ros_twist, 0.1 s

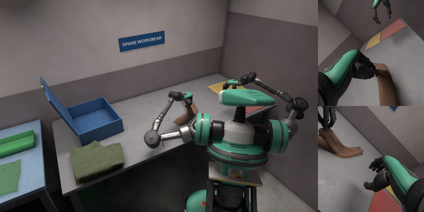R 553 37 203, 12 17 -98, 57 79 21, 48, tips 15 15 125, 21 79 126, 4 78 126, -13 79 121, -27 81 109. L 420 311 155, 32 -14 -94, -81 47 -35, 0, tips 14 -39 125, 21 -49 125, 3 -48 126, -12 -47 121, -28 -49 110. Base. Camera -898 207 1003, 81 21 -55, 22 -97 -4

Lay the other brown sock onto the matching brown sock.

right_twist: {linear: {x: 0.000, y: 0.000, z: 0.000}, angular: {x: 0.00, y: 0.00, z: 0.00}}
right_gripper: {position: 0.048}
right_thumb: {thumb_x: 0.000, thumb_y: 0.000, thumb_z: 0.000}
right_index: {index_x: 0.000, index_y: 0.000, index_z: 0.000}
right_middle: {middle_x: 0.000, middle_y: 0.000, middle_z: 0.000}
right_ring: {ring_x: 0.000, ring_y: 0.000, ring_z: 0.000}
right_little: {little_x: 0.000, little_y: 0.000, little_z: 0.000}
left_twist: {linear: {x: -0.027, y: 0.030, z: -0.050}, angular: {x: 0.10, y: 0.10, z: -0.04}}
left_gripper: {position: 0.001}
left_thumb: {thumb_x: 0.000, thumb_y: 0.000, thumb_z: 0.000}
left_index: {index_x: 0.000, index_y: 0.000, index_z: 0.000}
left_middle: {middle_x: 0.000, middle_y: 0.000, middle_z: 0.000}
left_ring: {ring_x: 0.000, ring_y: 0.000, ring_z: 0.000}
left_little: {little_x: 0.000, little_y: 0.000, little_z: 0.000}
cmd_vel: {linear: {x: 0.000, y: 0.000}, angular: {z: 0.00}}
